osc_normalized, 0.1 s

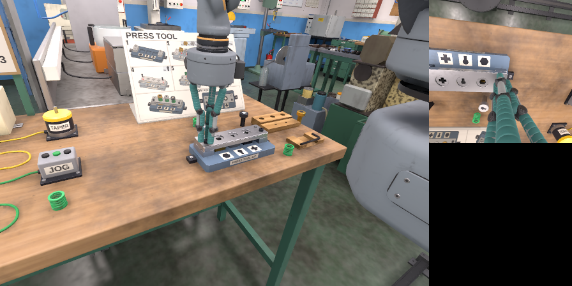R 476 163 70, 0 1 -100, -75 66 0, 12. Camera 49 396 335, 74 -45 -50, -48 -87 7

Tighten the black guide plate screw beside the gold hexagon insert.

[0.000, 0.000, 0.000, 0.001, 0.000, -0.294, 0.57]
